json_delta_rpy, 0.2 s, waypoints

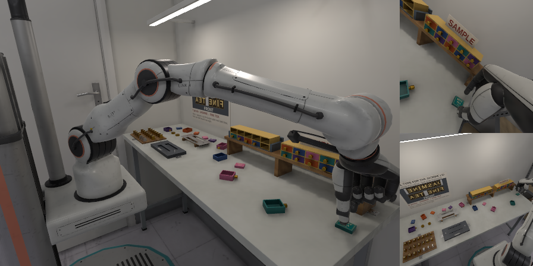R 522 -596 51, 2 -1 -100, 100 9 1, 22, tips 21 36 177, 21 97 178, 9 62 105, -14 57 94, -31 56 84. Base. Camera -42 -792 405, 53 80 -28, 82 -57 -4

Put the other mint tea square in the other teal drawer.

{"arm": {"position": {"x": 0.4, "y": 0.1, "z": -5.3}, "rotation": {"roll": 0.1, "pitch": 0.0, "yaw": 0.0}, "thumb": {"thumb_x": 0.0, "thumb_y": -0.2, "thumb_z": 0.0}, "index": {"index_x": 0.5, "index_y": -0.7, "index_z": -0.4}, "middle": {"middle_x": -0.2, "middle_y": 0.3, "middle_z": 0.4}, "little": {"little_x": 0.3, "little_y": 0.0, "little_z": 0.1}}, "base": {"forward": 0.1, "left": 0.0, "turn_left": 0.0}}
